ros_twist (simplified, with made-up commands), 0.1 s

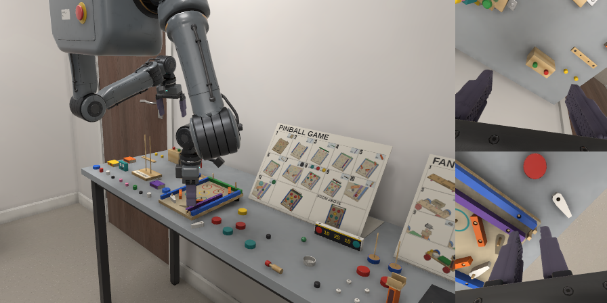R 181 -131 68, 2 1 -100, -67 -75 -2, 25. L 434 302 251, 22 7 -97, -43 90 -4, 94. Base. Camera -486 -938 536, 68 67 -28, 71 -71 3

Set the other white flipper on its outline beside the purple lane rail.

right_twist: {linear: {x: -0.018, y: -0.129, z: -0.030}, angular: {x: 0.03, y: 0.05, z: 1.05}}
right_gripper: {position: 0.025}
left_twist: {linear: {x: 0.000, y: 0.000, z: 0.000}, angular: {x: 0.00, y: 0.00, z: 0.00}}
left_gripper: {position: 0.094}
cmd_vel: {linear: {x: 0.000, y: 0.000}, angular: {z: 0.00}}
